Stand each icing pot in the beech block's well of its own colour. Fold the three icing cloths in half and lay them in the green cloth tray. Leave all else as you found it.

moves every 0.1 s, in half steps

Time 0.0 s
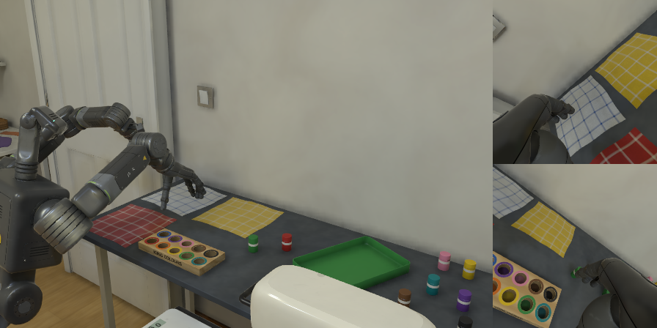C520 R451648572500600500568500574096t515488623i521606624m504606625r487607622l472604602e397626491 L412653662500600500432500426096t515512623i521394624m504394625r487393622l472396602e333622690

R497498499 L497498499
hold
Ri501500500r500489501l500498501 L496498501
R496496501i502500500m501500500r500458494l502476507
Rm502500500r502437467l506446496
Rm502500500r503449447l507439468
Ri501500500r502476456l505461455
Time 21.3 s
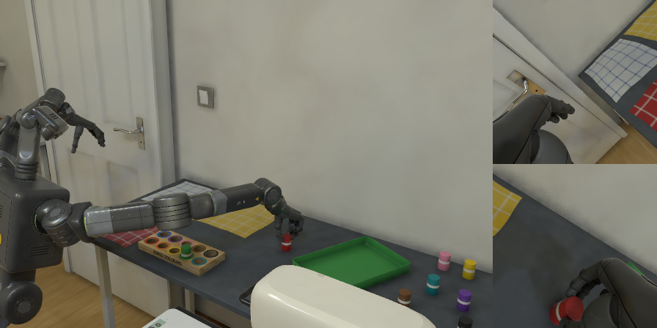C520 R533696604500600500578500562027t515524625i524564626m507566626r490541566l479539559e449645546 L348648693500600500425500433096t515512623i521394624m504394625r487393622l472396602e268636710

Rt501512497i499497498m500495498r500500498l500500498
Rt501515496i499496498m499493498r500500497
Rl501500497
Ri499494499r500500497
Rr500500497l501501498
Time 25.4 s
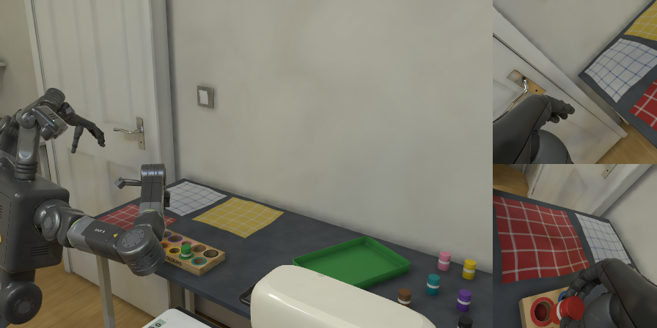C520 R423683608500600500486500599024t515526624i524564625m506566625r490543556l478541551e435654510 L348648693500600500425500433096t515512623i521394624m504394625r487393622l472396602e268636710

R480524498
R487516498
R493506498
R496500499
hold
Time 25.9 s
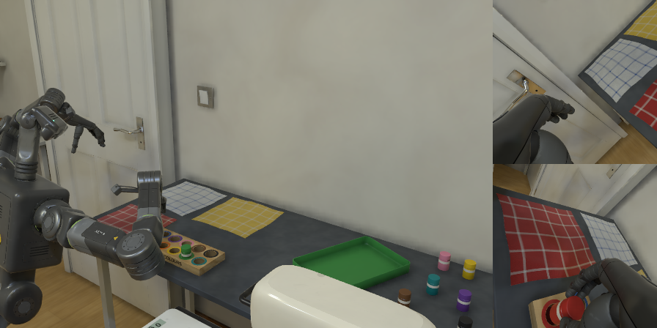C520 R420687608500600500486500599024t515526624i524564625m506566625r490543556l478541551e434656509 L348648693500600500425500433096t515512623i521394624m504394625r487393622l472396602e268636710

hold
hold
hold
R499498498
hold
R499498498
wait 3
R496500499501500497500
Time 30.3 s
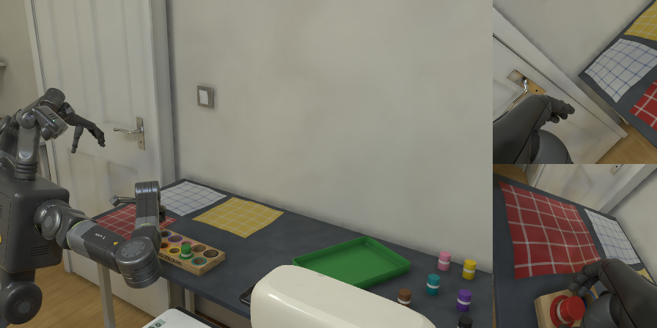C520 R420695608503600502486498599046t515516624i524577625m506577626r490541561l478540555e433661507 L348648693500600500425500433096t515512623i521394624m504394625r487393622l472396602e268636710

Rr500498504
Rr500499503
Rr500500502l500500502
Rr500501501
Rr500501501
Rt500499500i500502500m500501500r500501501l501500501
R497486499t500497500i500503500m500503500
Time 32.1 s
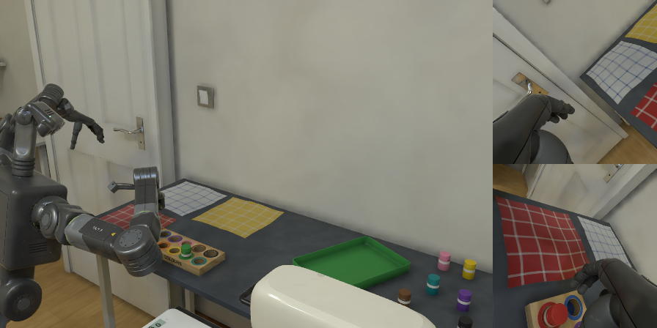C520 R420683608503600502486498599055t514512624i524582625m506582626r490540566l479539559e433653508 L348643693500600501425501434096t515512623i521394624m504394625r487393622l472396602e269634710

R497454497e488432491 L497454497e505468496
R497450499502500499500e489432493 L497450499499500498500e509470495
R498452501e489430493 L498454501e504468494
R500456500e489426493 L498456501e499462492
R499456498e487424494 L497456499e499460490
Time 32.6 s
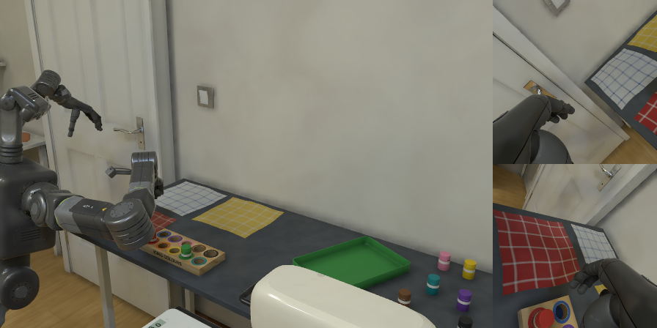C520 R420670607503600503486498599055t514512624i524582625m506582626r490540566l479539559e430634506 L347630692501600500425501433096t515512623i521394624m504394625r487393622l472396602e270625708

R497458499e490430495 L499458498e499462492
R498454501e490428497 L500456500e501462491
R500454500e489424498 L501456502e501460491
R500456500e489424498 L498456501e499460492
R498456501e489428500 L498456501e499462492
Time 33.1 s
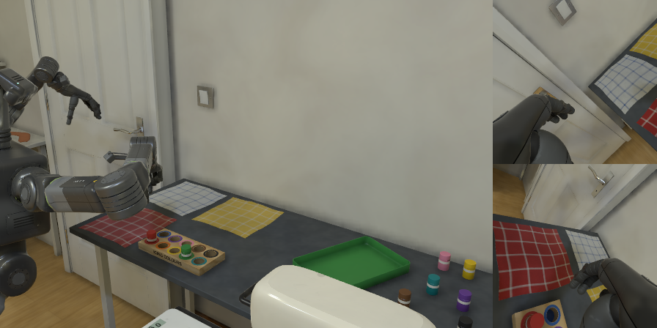C520 R420658607503600503486498599055t514512624i524582625m506582626r490540566l479539559e427614505 L348618692501600500425501433096t515512623i521394624m504394625r487393622l472396602e270615706

R498460501e492436501 L498460501e500464494
R500458500e492436501 L501460502e502464493
R500454500e492432503 L501454502e504460494
R500454500498502501500e492434503 L500454500e504460494
R500458500e495442504 L498460501e504466494
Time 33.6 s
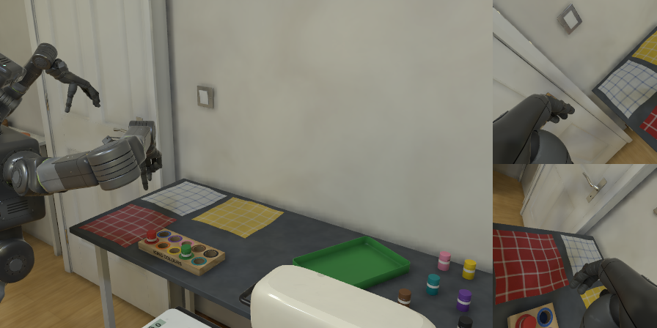C520 R420647607503600502487498599055t514512624i524582625m506582626r490540566l479539559e425596505 L348607692501600500425501434096t515512623i521394624m504394625r487393622l472396602e270605704

R499460503500500500500e494444502 L499462503501500502500e505466496
R499462503e494446502 L501462502e505468496
R500464500e496450501 L501466502e506472498
R500468500e499450503 L501470502e503474497
R501478502e499460504 L501478502498500501500e504484499
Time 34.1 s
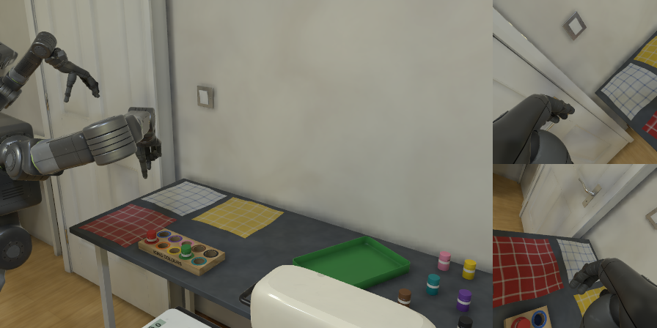C520 R420638608503600502486498599055t514512624i524582625m506582626r490540566l479539559e424581506 L348598693500600500425501434096t515512623i521394624m504394625r487393622l472396602e272597704

Le504496501
R498498501498500501500
hold
hold
hold
hold
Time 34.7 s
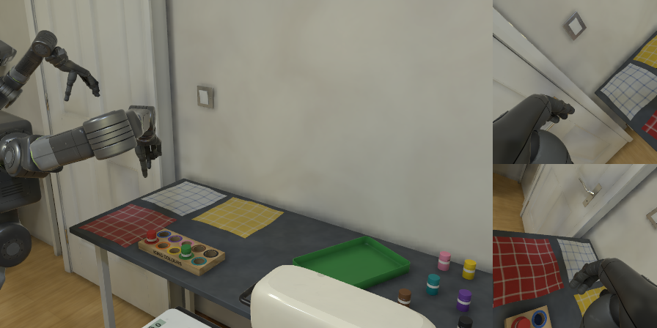C520 R420638608503600501486499599055t514512624i524582625m506582626r490540566l479539559e424579507 L348598693500600500425500434096t515512623i521394624m504394625r487393622l472396602e272596704

B503496500
B509487500
B516476500
B522467500
B528458499
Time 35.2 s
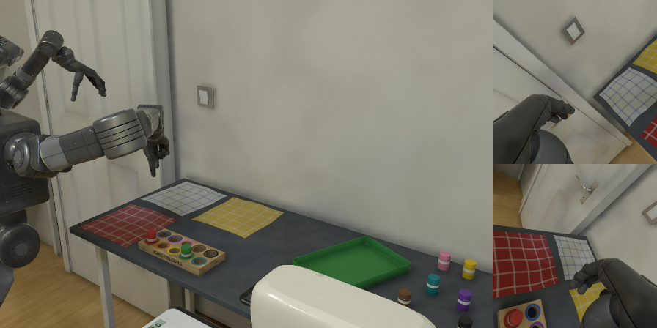C520 R429637606503600501486499599055t515512624i524582625m506582626r490540566l479539559e435579505 L357598692501600500425500434096t515512623i521394624m504394625r487393622l472396602e284596702

B532453499
B535449500
B536448500
B535448500
B532452500
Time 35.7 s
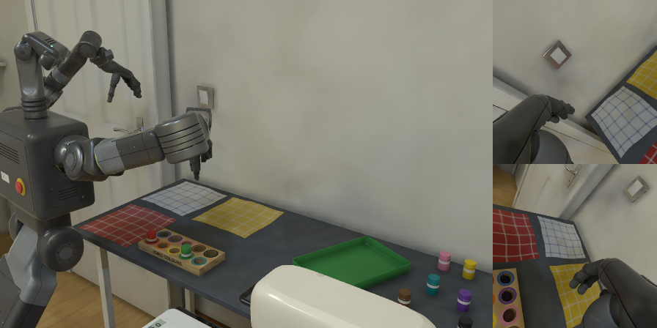C520 R464638601503600501486499599055t515512624i524582625m506582626r490540566l479539559e467579500 L392598687500600500425500434096t515512623i521394624m504394625r487393622l472396602e316596697

B529457500
B524465499
R492496501 B518474499
B511484500
B504494500
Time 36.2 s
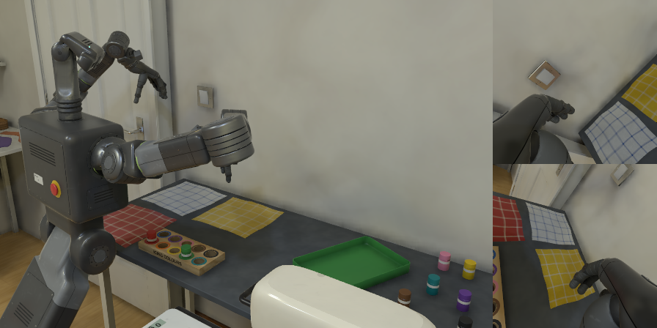C520 R485638598502600502487499599055t515512624i524582625m506582626r490540566l479539559e488578497 L414598683500600500425500434096t515512623i521394624m504394625r487393622l472396602e336596694

hold
hold
hold
hold
hold
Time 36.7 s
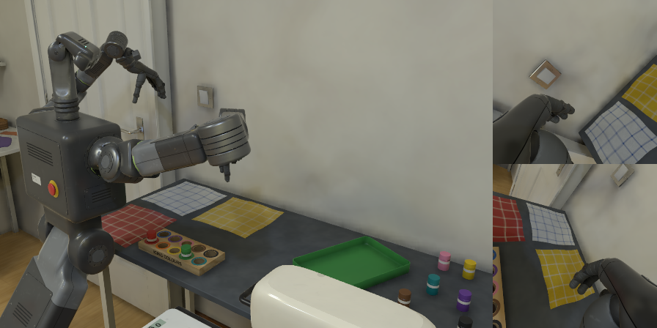C520 R484637598503600502487499599055t515512624i524582625m506582626r490540566l479539559e488579497 L412598683500600500425500434096t515512623i521394624m504394625r487393622l472396602e337596694

hold
hold
hold
R505500496500504500500
R516504490500508500500
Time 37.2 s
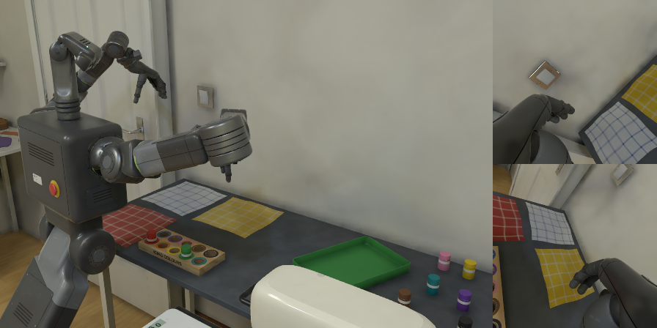C520 R485638597502600501488499599055t515512624i524582625m506582626r490540566l479539559e488579496 L413598683500600500425500434096t515512623i521394624m504394625r487393622l472396602e337596694

R528506482500514500500
R538510474500518500500
R548514466500524500500
R558516461500530500500t500499500i500501500m500501500
R564516459498532501500
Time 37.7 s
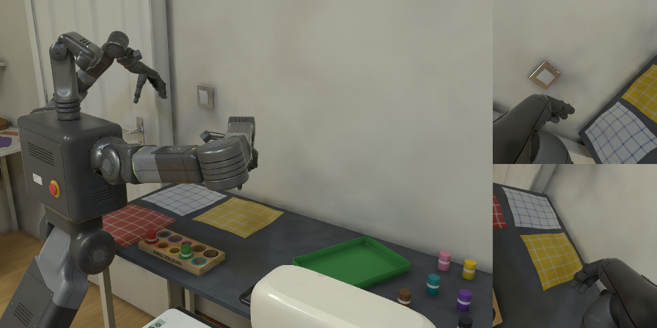C520 R496641590502600502507498600056t514511624i524582625m506582626r490540566l479539559e486592488 L413598683500600500425500434096t515512623i521394624m504394625r487393622l472396602e337596694

R566518458498532501500
R566518458500532500500e494650489
R566518458500534500500t501499500e488630502
R569520455498536501500e484586502
R568516457497534499500i500501500m500501500
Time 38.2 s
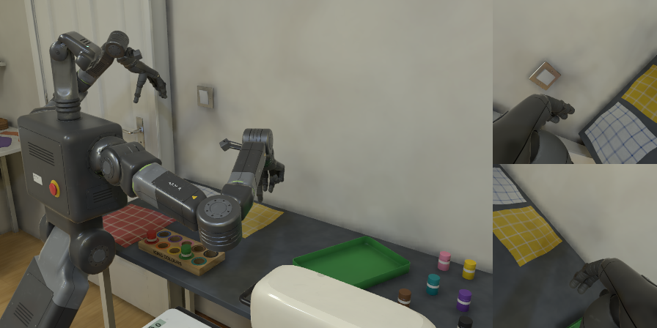C520 R515646579501600502537498593058t515510624i524583625m506583626r490540566l479539559e484624485 L413597683500600500425500434096t515512623i521394624m504394625r487393622l472396602e337596694

R564522454496534501500t500499500
R564518454498534501500
R563518455499534498500
R559520452499534498500
R552522444498532501500
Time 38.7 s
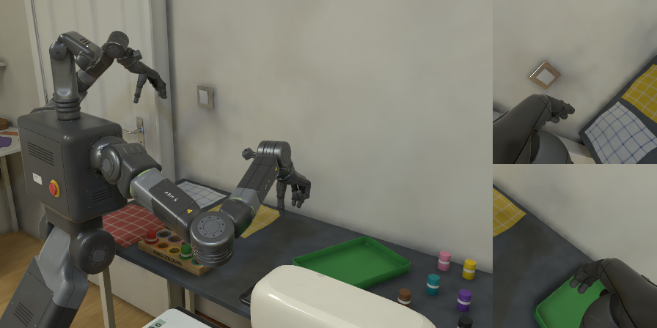C520 R532653566500600501564499576059t515510624i524584625m506584626r490540566l479539559e480632484 L413598683500600500425500434096t515512623i521394624m504394625r487393622l472396602e337596694

R544522438498532501500
R536526432499534498500
R532528427499534498500
R529528426498534501500
R529528426498534501500
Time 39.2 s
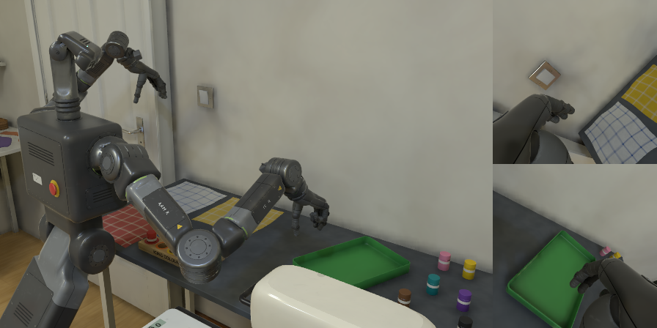C520 R542660547500600500585500553059t515510624i524584625m506584626r490540566l479539559e472642483 L413597683500600500425500434096t515512623i521394624m504394625r487393622l472396602e337596694

R527528427499532498500
R527528425499532498500
R529528424498534501500
R529528426498534501500
R529528426497534499500e485510495
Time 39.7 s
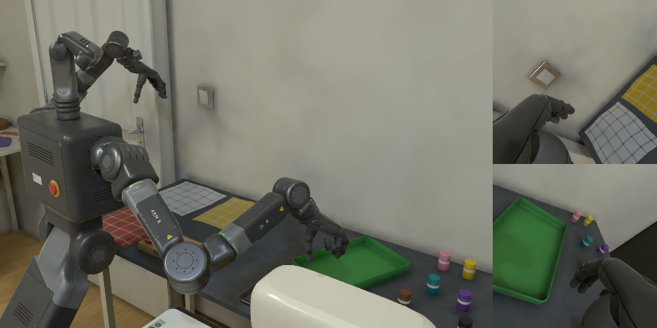C520 R551668526499600500597501524059t515510624i524584625m506584626r490540566l479539559e466648481 L413597683500600500425500434096t515512623i521394624m504394625r487393622l472396602e337596694

R527528427499532498500e487506494
R528530429499530498500
R529534431497528499500
R527538438498522501500
R524542447500516500500
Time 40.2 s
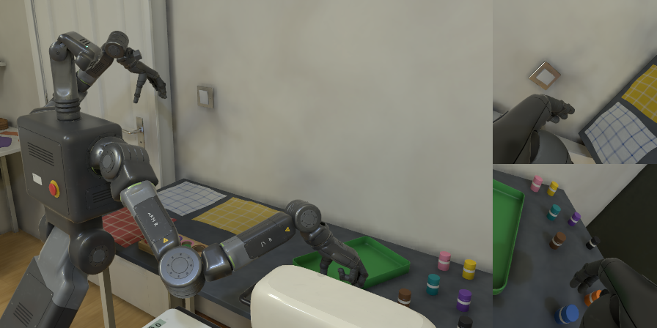C520 R559678507500600500600500498059t515510624i524584625m506584626r490540566l479539559e464650481 L413597683500600500425500434096t515512623i521394624m504394625r487393622l472396602e337596694

R519540457499510498500
R514534468497506499500
R510524480
R507514489
R503504497
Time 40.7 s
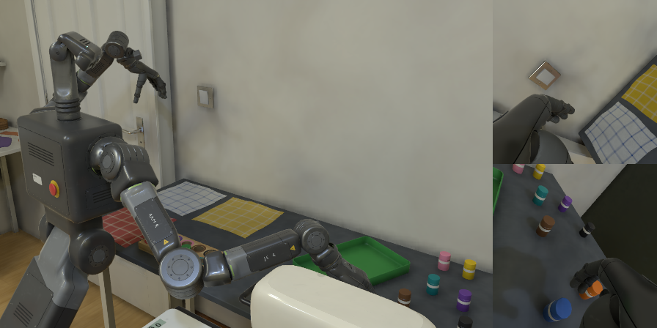C520 R562686499500600500600500493059t515510624i524584625m506584626r490540566l479539559e463652482 L413597683500600500425500434096t515512623i521394624m504394625r487393622l472396602e337596694

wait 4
R499498503
R499498504
hold
R499496503
hold
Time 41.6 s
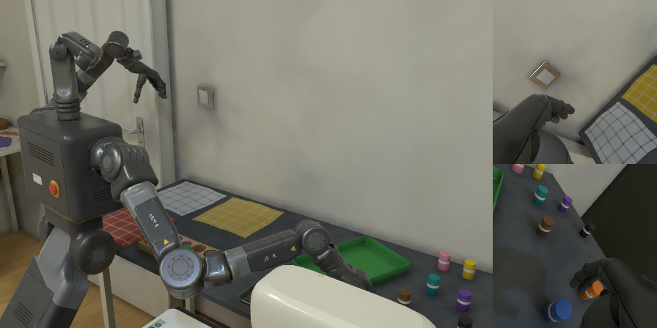C520 R563687499500600499600500493059t515510624i524584625m506584626r490540566l479539559e463652482 L413597683500600500425500434096t515512623i521394624m504394625r487393622l472396602e337596694

hold
R501504502t500501500i500499500
R503510501t500503500i500497500m500497500
R503520501t500505500i500498500m500497499
R503528501t500502500i500498500m500498500
R502530499t500502500m500498500
